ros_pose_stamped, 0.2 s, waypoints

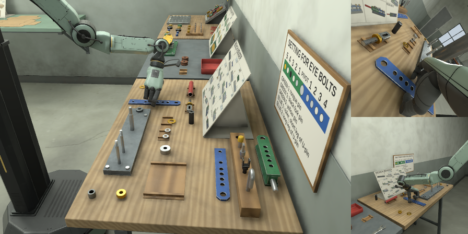R 606 16 2, -18 1 -98, -7 -100 0, 30, tips 22 22 129, 22 90 130, 8 53 89, -14 48 80. Base. Camera 741 -1181 626, -3 86 -50, 100 2 -1
pose: {position: {x: 0.6059, y: 0.0163, z: 0.0019}, orientation: {x: -0.995, y: 0.032, z: 0.092, w: 0.003}}
gripper: {position: 0.0297}
thumb: {thumb_x: 0.0219, thumb_y: 0.0225, thumb_z: 0.1285}
index: {index_x: 0.0218, index_y: 0.0899, index_z: 0.1303}
middle: {middle_x: 0.0078, middle_y: 0.0527, middle_z: 0.0893}
ring: {ring_x: -0.0135, ring_y: 0.0481, ring_z: 0.0796}
base: {forward: 0.0000, left: 0.0000, turn_left: 0.000}

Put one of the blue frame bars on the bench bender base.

pose: {position: {x: 0.6059, y: 0.0162, z: -0.0013}, orientation: {x: -0.995, y: 0.032, z: 0.092, w: 0.004}}
gripper: {position: 0.0302}
thumb: {thumb_x: 0.0219, thumb_y: 0.0224, thumb_z: 0.1285}
index: {index_x: 0.0217, index_y: 0.0905, index_z: 0.1297}
middle: {middle_x: 0.0078, middle_y: 0.0524, middle_z: 0.0889}
ring: {ring_x: -0.0135, ring_y: 0.0480, ring_z: 0.0798}
base: {forward: 0.0001, left: 0.0000, turn_left: 0.001}
